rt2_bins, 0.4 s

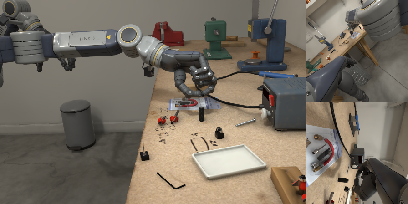R 616 -635 60, -25 -73 -63, 87 -46 18, 0, tips 17 37 106, 19 53 108, 6 43 72, -10 40 64, -22 39 58. L 485 -80 77, -3 -9 -100, -51 86 -6, 96, tips 15 12 123, 21 -106 124, 4 -106 125, -13 -107 122, -28 -104 102. Camera 106 -1069 298, 59 73 -35, 76 -65 -7

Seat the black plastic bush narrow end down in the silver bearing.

0 122 126 124 106 167 151 255 128 128 128 128 128 128 128 128 128 128 128 128 128 128 128 128 128 128 128 128 128 0 128 128 128 128 128 128 128 128 128 128 128 128 128 128 128
